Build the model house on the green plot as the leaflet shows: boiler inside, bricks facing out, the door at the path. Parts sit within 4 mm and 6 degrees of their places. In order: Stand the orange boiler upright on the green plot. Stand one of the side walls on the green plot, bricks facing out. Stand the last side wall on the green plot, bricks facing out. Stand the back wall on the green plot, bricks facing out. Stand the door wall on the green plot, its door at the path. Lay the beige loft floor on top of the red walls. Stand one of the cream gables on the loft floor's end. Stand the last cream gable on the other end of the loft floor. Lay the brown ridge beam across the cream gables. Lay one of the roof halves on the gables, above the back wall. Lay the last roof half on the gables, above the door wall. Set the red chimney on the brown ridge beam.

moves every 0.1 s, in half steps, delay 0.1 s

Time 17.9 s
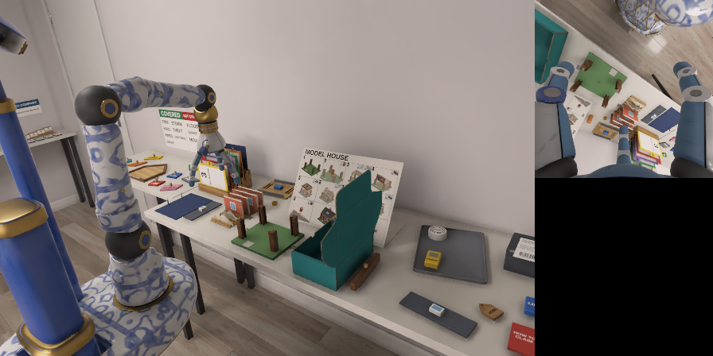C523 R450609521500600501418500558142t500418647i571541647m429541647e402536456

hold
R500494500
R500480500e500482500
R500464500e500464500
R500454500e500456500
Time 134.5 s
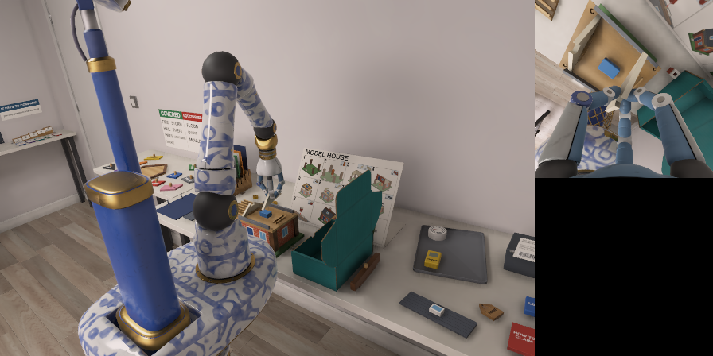C523 R494643543499600506581504441003t500487646i506506644m494506644e471526484

R522540479498518501500
R508528491500506500500
R502514496
R499504498
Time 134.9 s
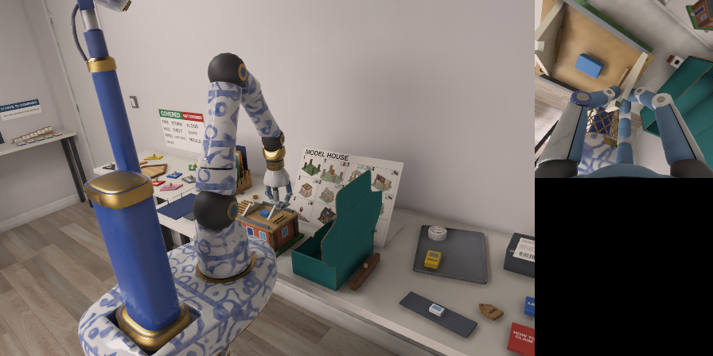C523 R497650540500600506575505434003t500487646i506506644m494506644e473528487

hold
hold
R500510500502500499500
R502520499504500499500
R502520499
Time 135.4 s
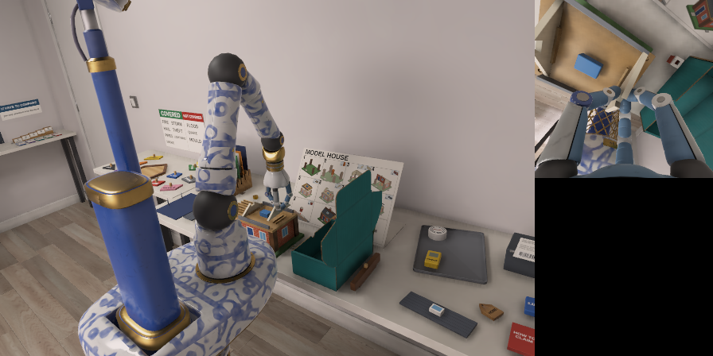C523 R497652540500600508575505434003t500487646i506506644m494506644e474528488

R500514497
R498508497
R495504496
R498504497497500502500
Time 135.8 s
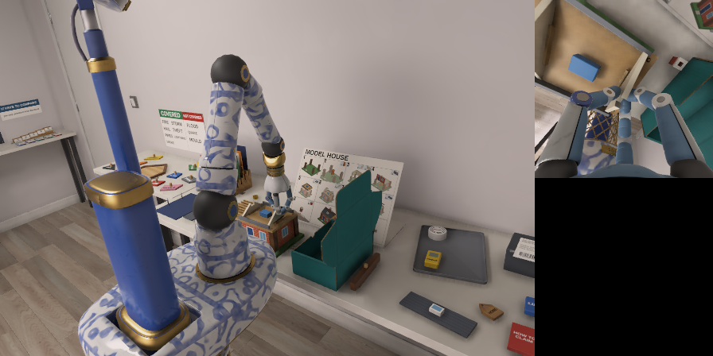C523 R496654540500600508575505434003t500487646i506506644m494506644e475529489

R500508500495500504500
R502510503495500506500
R502510503496500505500
R503510500
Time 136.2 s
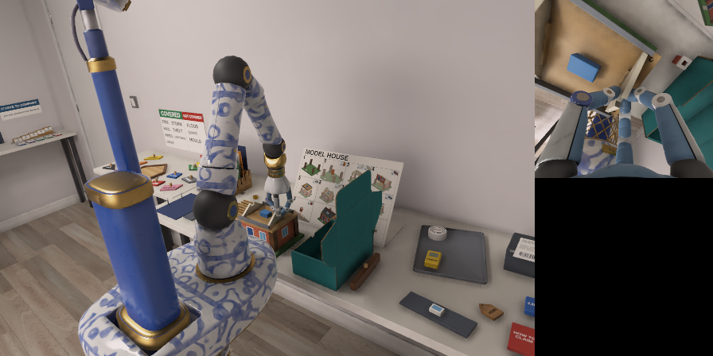C523 R497656540497600505575506434003t500487646i506506644m494506644e477531491

R500510500
hold
hold
Rt500512494i490492493m510492493
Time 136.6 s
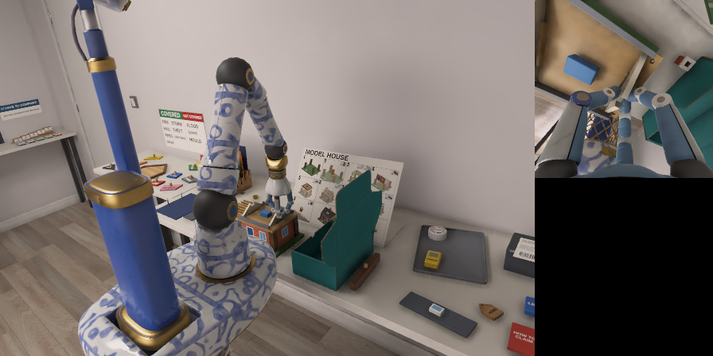C523 R497657540496600505575506434004t500486646i506506644m494506644e477531492

Rt500504498i496497498m504497498
Rt500499500i501500500m499500500
Rt500499500i501501500m499501500
Rt500498500i502501500m498501500
Rt500498500i502501500
Rt500496500i504502500m497501500
Rm497501500
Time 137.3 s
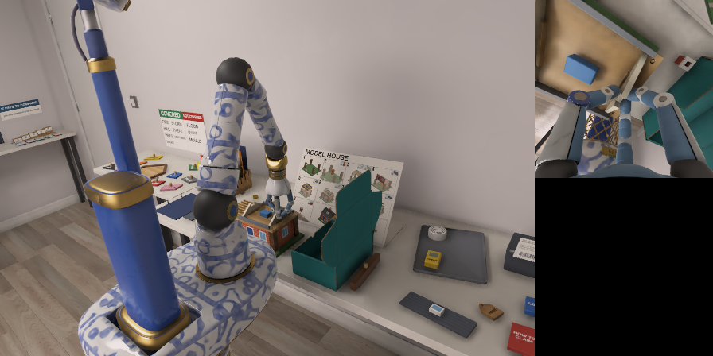C523 R497658540496600505575506434009t500484646i508508644m492507644e477531492

Ri504501500m496502500
Ri505501501m495502501
R503496500i505501502m494502502
R502474499i504501502m495501502
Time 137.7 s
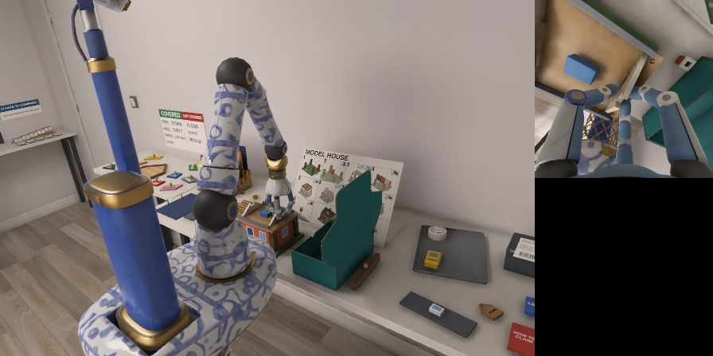C523 R497658540496600505575506434017t500481646i513509644m487509645e477531492

R503448498500498500500t500497500i505502501m494502501
R510424490500488500500t500492500i509504501m491504501
R519414486501474502500t500497500i504501500m497501500
R528416477504456502500t500494500i506503500m494503500
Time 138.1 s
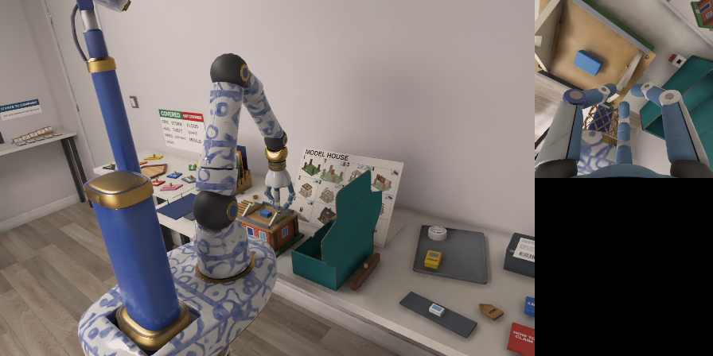C523 R498645538496600505579506439031t500476646i520512646m480512646e473526482

R536422471507442502500t500496500i504502500
R541428467507436502500
R544432465506436501500
R544432465507436500500
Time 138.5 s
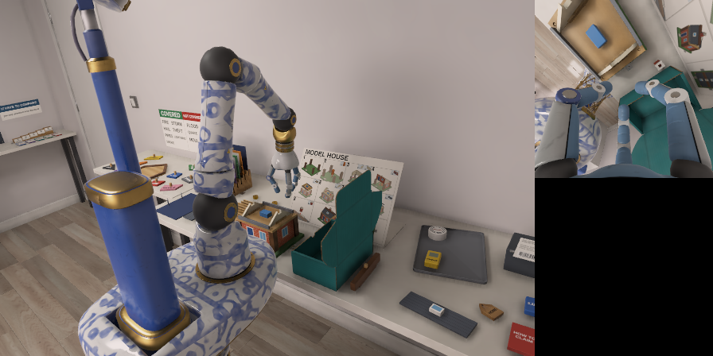C523 R506628532493599508597509478040t500472646i524514646m476514646e471522470

R541432465508434501500
R542434466508434501500
R545434467510434500500
R544434465512436499500
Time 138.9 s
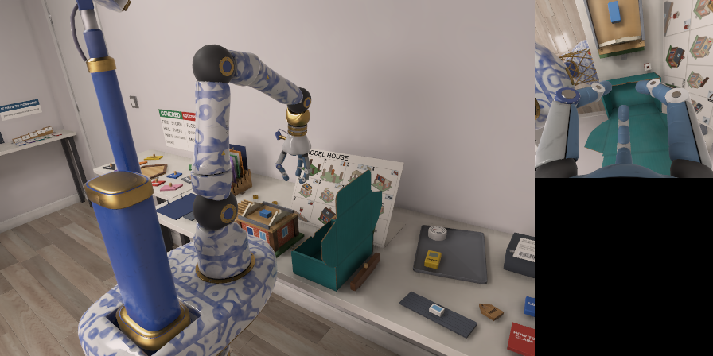C523 R515614524489599510596508527040t500471646i525514646m476514646e468521464

R543434463510436497500
R545434464510434497500
R547438463512436499500
R552448459513436498500
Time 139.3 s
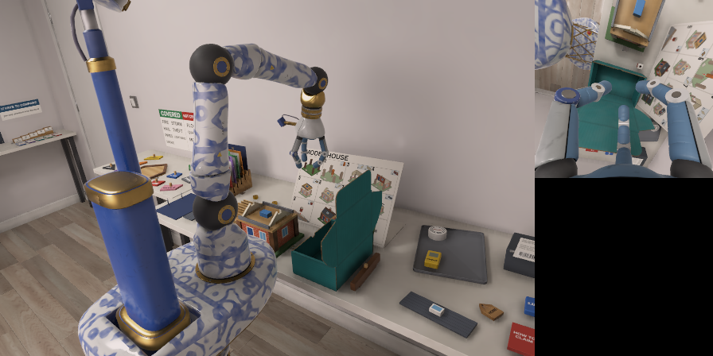C523 R524599516486598513572502569041t500471646i525514646m476514646e469521462

R557458453515436496500
R562472449514436495500
R565482447514436495500
R567492445515436496500
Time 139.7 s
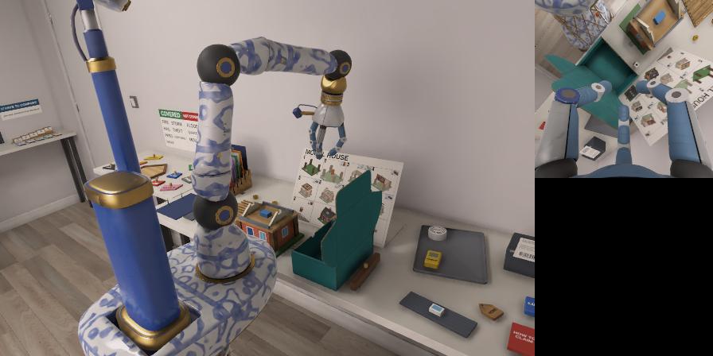C523 R536591505482597515532491594041t500471646i525514646m476514646e475522463

R567498443516436495500
R567502443517436492500
R565506444517438492500
R561520447518438494500
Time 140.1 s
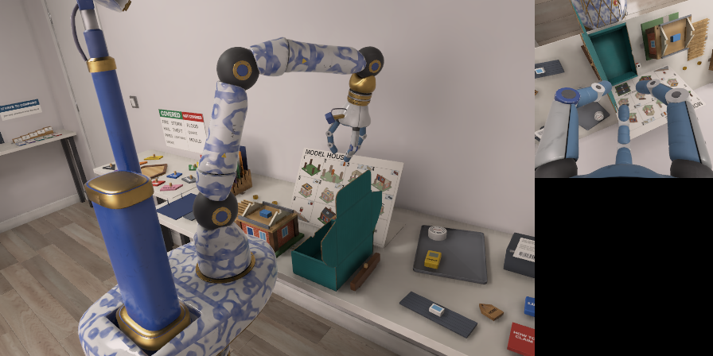C523 R550590493478596518485479597041t500471646i525514646m476514646e487526464

R555536454520438493500
R539556466518438491500
R523574478518440491500
R510584490517450492500
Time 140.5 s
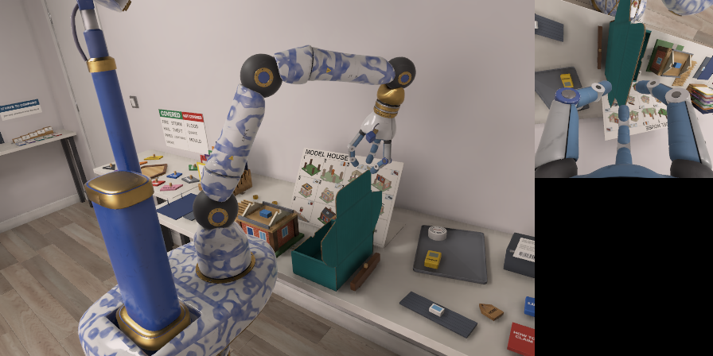C523 R561599484474595520443469576041t500471646i525514646m476514646e498530462

R503586498511464494500
R500584500506480495500
R499582498
R499582498
